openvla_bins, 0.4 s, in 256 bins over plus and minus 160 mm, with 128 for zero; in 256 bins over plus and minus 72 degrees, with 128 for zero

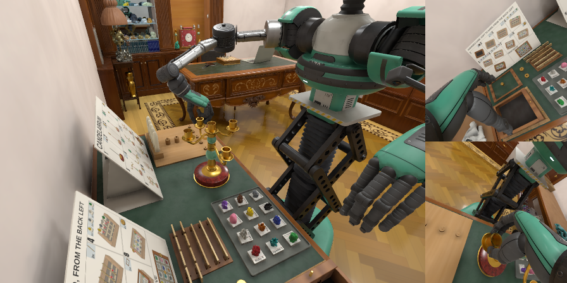R -50 -84 849, 0 84 54, 98 -11 16, 25, tips 15 26 124, 23 67 125, 6 67 125, -10 40 66, -21 39 59. L 262 95 346, 0 85 53, 91 -22 34, 96, tips 15 12 123, 21 -106 124, 4 -106 125, -13 -107 122, -28 -104 102. Base. Camera 579, 0 -85 -53

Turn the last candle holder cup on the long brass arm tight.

127 128 128 128 189 168 20 129 136 126 127 123 127 128 123 127 128 128 125 129 129 124 128 128 128 128 128 128 255 128 128 128 128 128 128 128 128 128 128 128 128 128 128 128 128 128 128
